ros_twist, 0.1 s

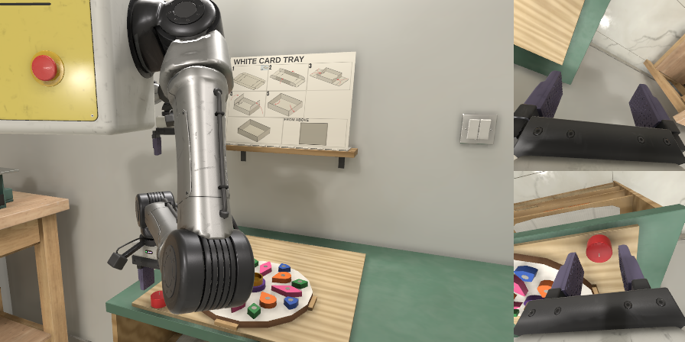R 131 -124 907, 0 0 -100, 30 95 0, 50. L 442 -76 1166, 0 0 -100, 0 100 0, 94. Base. Camera -552 -378 1290, 98 6 -18, 6 -100 1

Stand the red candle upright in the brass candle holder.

right_twist: {linear: {x: 0.005, y: -0.002, z: -0.053}, angular: {x: 0.00, y: 0.00, z: 0.00}}
right_gripper: {position: 0.050}
left_twist: {linear: {x: 0.000, y: 0.000, z: 0.000}, angular: {x: 0.00, y: 0.00, z: 0.00}}
left_gripper: {position: 0.094}
cmd_vel: {linear: {x: 0.000, y: 0.000}, angular: {z: 0.00}}
